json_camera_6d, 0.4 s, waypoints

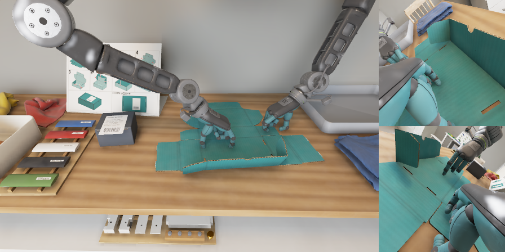R 316 22 808, -13 85 51, -95 4 -31, 28, tips 16 17 106, 16 78 108, 6 43 74, -10 40 66. L 94 66 723, 3 83 55, -100 3 0, 51, tips 12 -2 123, 16 -92 123, 6 -44 75, -10 -40 66. Base. Camera 471, -1 -83 -55
{"right": {"position": [0.316, 0.022, 0.808], "rotation": [0.281, 0.526, -0.803, -0.951, 0.040, -0.306], "gripper": 0.028, "thumb": [0.016, 0.017, 0.106], "index": [0.016, 0.078, 0.108], "middle": [0.006, 0.043, 0.074], "ring": [-0.010, 0.040, 0.066]}, "left": {"position": [0.094, 0.066, 0.723], "rotation": [0.015, 0.551, -0.834, -0.999, 0.034, 0.004], "gripper": 0.051, "thumb": [0.012, -0.002, 0.123], "index": [0.016, -0.092, 0.123], "middle": [0.006, -0.044, 0.075], "ring": [-0.010, -0.040, 0.066]}, "base": [0.000, 0.000, 0.000]}

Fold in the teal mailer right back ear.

{"right": {"position": [0.309, 0.025, 0.808], "rotation": [0.281, 0.527, -0.802, -0.950, 0.035, -0.310], "gripper": 0.030, "thumb": [0.016, 0.015, 0.107], "index": [0.016, 0.078, 0.108], "middle": [0.006, 0.043, 0.074], "ring": [-0.010, 0.040, 0.065]}, "left": {"position": [0.090, 0.079, 0.729], "rotation": [0.015, 0.553, -0.833, -1.000, 0.007, -0.014], "gripper": 0.047, "thumb": [0.013, -0.007, 0.122], "index": [0.016, -0.092, 0.125], "middle": [0.006, -0.044, 0.075], "ring": [-0.010, -0.040, 0.066]}, "base": [0.000, 0.000, 0.000]}
